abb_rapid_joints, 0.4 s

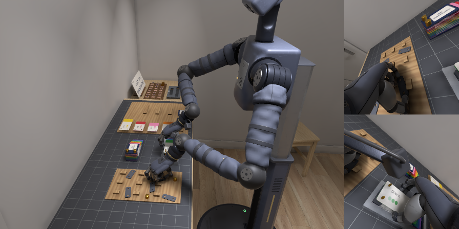R joints 63 14 -107 105 22 -86 107, 433 21 68, 0 0 -100, 100 -5 0, 55, tips 15 11 124, 24 80 126, 6 81 125, -10 41 60, -22 40 54. L joints 12 35 -44 106 1 -72 65, 474 204 13, -1 0 -100, -97 -25 0, 34, tips 15 -13 110, 16 -80 111, 6 -43 74, -10 -40 66, -21 -39 59. Torso joints 875. Base. Camera 389 1066 802, 3 -88 -47, -100 -3 0
T_ROB_R: MoveAbsJ [63.5,14.1,-106.6,105.4,22.2,-86.3,107.3], vmax, fine, tool0;
T_ROB_R: g_MoveTo 54.8;
T_ROB_R: Set_thumb [14.8,10.6,124.2];
T_ROB_R: Set_index [23.6,80.1,125.5];
T_ROB_R: Set_middle [5.8,80.7,125.4];
T_ROB_R: Set_ring [-10.3,40.9,60.0];
T_ROB_R: Set_little [-21.5,40.5,54.4];
T_ROB_L: MoveAbsJ [12.3,35.2,-44.1,106.4,0.8,-72.1,64.6], vmax, fine, tool0;
T_ROB_L: g_MoveTo 33.6;
T_ROB_L: Set_thumb [15.4,-13.3,110.2];
T_ROB_L: Set_index [15.6,-80.3,110.8];
T_ROB_L: Set_middle [6.0,-43.5,74.0];
T_ROB_L: Set_ring [-9.5,-40.1,66.0];
T_ROB_L: Set_little [-21.1,-39.3,59.5];
Set_torso [875.0];
Set_base [0.0,0.0,0.0];

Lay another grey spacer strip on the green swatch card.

T_ROB_R: MoveAbsJ [62.8,13.6,-108.0,103.4,21.2,-84.5,108.2], vmax, fine, tool0;
T_ROB_R: g_MoveTo 40.2;
T_ROB_R: Set_thumb [14.4,15.6,123.8];
T_ROB_R: Set_index [23.1,77.8,125.3];
T_ROB_R: Set_middle [5.6,77.7,124.4];
T_ROB_R: Set_ring [-10.5,41.1,60.0];
T_ROB_R: Set_little [-21.0,40.5,54.2];
T_ROB_L: MoveAbsJ [12.1,35.1,-44.2,106.1,0.3,-71.6,64.9], vmax, fine, tool0;
T_ROB_L: g_MoveTo 29.1;
T_ROB_L: Set_thumb [15.4,-16.3,110.2];
T_ROB_L: Set_index [15.6,-77.3,110.8];
T_ROB_L: Set_middle [6.0,-43.5,71.0];
T_ROB_L: Set_ring [-9.5,-40.1,63.0];
T_ROB_L: Set_little [-21.1,-39.3,56.5];
Set_torso [876.1];
